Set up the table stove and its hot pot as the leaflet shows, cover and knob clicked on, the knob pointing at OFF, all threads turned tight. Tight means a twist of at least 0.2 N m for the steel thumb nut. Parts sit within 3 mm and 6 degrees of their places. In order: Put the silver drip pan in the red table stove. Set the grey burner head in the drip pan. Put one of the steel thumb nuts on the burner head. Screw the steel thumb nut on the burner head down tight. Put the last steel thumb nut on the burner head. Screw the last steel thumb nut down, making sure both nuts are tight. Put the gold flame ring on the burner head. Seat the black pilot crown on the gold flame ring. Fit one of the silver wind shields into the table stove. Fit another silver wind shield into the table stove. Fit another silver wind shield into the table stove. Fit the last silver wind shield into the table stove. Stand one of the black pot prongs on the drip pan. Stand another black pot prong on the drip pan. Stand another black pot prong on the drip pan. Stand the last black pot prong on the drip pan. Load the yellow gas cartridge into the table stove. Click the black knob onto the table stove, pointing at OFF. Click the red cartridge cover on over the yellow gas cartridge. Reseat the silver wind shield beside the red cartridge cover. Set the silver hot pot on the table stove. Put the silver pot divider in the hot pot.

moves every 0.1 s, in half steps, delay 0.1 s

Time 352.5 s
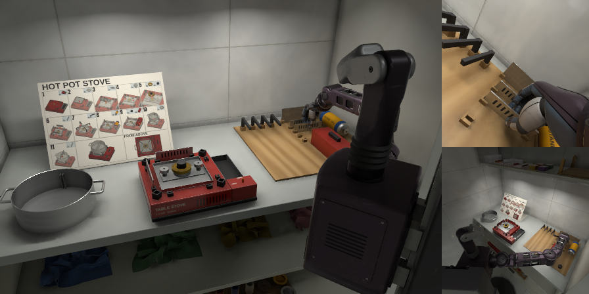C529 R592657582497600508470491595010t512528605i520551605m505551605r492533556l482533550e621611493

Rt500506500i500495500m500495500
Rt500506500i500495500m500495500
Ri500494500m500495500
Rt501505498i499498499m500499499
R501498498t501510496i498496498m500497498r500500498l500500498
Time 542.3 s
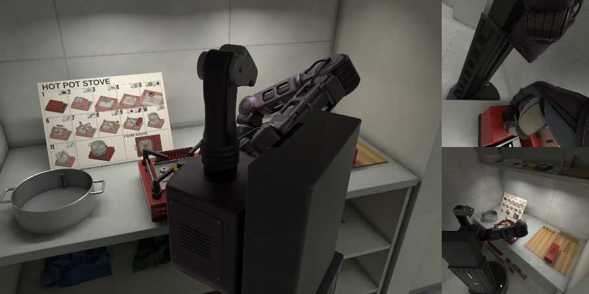C529 R521649470501600496461497408027t512519604i520558605m505559606r492536547l482535543e575572464

Rt501492500i500509500m500509500r500498502l500499501
Ri500506500m500506500r500499502l501498503
Rt501496500r500498505l500498504
Rr500500504
Rr500500502
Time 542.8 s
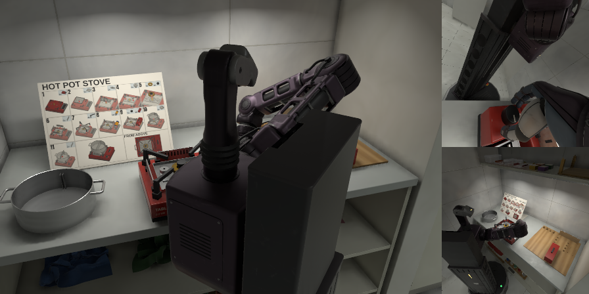C529 R521648470501600496460497408043t513511604i520567605m505567606r492535550l482533546e575572464

Rt500501500r500500502l500500501
Rl500500501
Rl500500501
Rr500500502l501500501
Rl501500501
Rl500500501
Rl500500501
Rl500500501
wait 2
R497502499
hold
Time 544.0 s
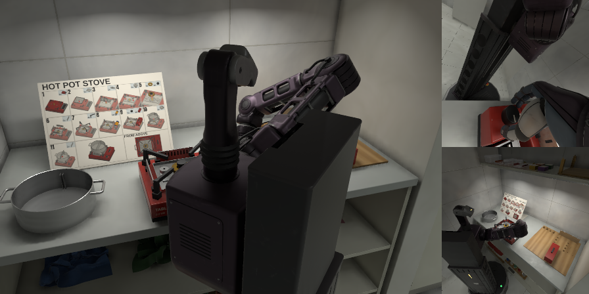C529 R521648470501600496461497408042t513512604i520567605m505567606r492534555l482533550e575572464

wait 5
Rt500510500i500490500m500489500
Rt500511499i499495500m500494499
Rt500504500i500496500
Rt500501499i500498499m500498499
Rt501517496i499490498m500490498r500500499l500500499
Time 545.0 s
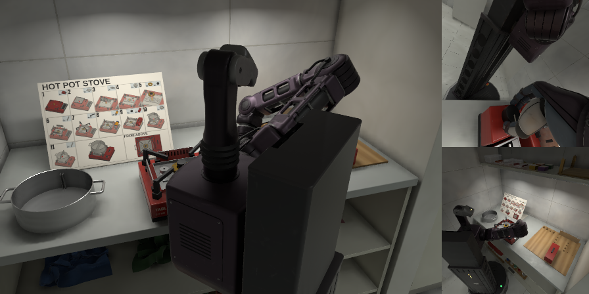C529 R521649470501600496461497408029t513518604i520560605m505560605r492534555l482533550e575572465

Rt503528490i498485496m500485495r500500497l501500498
Rt503529490i498485496m500486495
Rt503530488i498485495m500485494l501500498
Ri498484495m500484494r500500498l500500498
Rm499485494r500500498l500500498
Rt503526490i499486496m499486494r500500498l500500498
Rt503523492i499488497m499488495r500500498l500500498
Rt502519494i499490497m501490496r500500498
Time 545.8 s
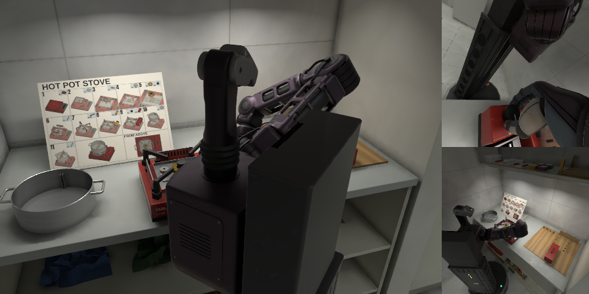C529 R521649470501600496461497408023t513521604i520557605m504557605r492534550l482533545e575572465

Rt502516496i498492498m501492497r500500498l500501498
Rt502513497i499493499m500493498r500501498
R499498498t501512497i499494499m500494498
Rt501512498l500501499
Rt501512497r499501499
Rt502517496i499492498m500492497
R499498498500492500500t502517495
R499498498500476500500t502518495m500491497e487502516
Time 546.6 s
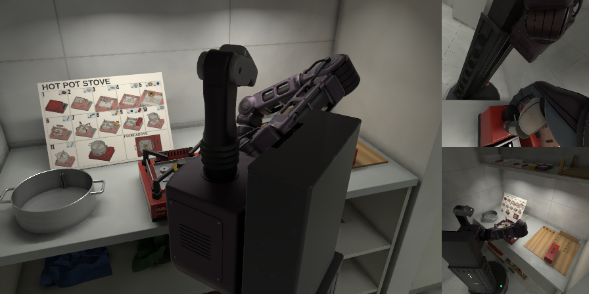C529 R521649470501600496462497407025t513520604i520558605m505557605r491536547l482535543e575572465

R499498498499472498500
Rt501519494i498490497m500490496
R499498498500494500500t500522493i498489497m500489496
Ri499488496m500489495
Rt500523492
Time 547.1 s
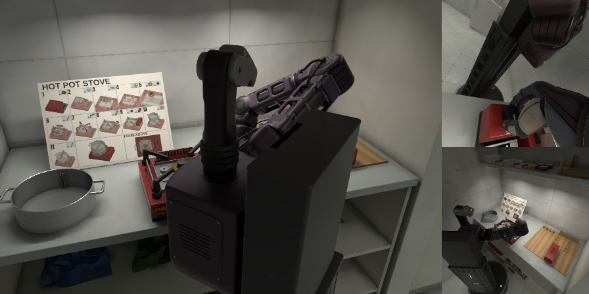C529 R521649470502600496474497403024t515521604i520558605m505557605r491536547l482535543e573573468

Rt500522493
Rt499521493i498489497
hold
Rt499520494i498490498m500490496
Rt499519494m500491496
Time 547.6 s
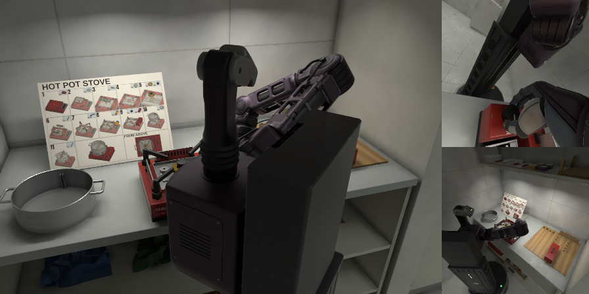C529 R521649470502600496474497403024t514521604i520558605m505557605r491536547l482535543e573573468

Rt499518494i499491497
Rt499517495i499491497
Rt500509498i500496499m500495498
Rt501500500i500500501m500499500
Rt500498500i500502500m500502500
Rt500496500i499504500m500504500
